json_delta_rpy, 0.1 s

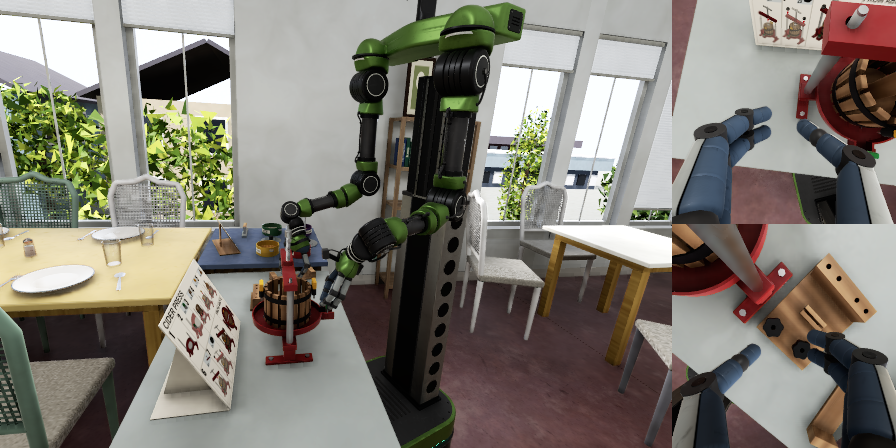R 405 -184 849, 25 8 -97, 52 -85 6, 51, tips 0 -35 145, 12 33 147, -12 33 146. L 480 208 942, 48 -11 -87, -31 -95 -5, 27, tips 0 23 145, 12 -22 147, -12 -21 146. Base. Camera 900 920 1386, -51 -82 -27, -86 51 5

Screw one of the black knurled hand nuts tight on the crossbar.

{"right": {"position": {"x": 1.9, "y": 6.1, "z": -11.9}, "rotation": {"roll": -0.8, "pitch": 3.3, "yaw": -5.8}}}
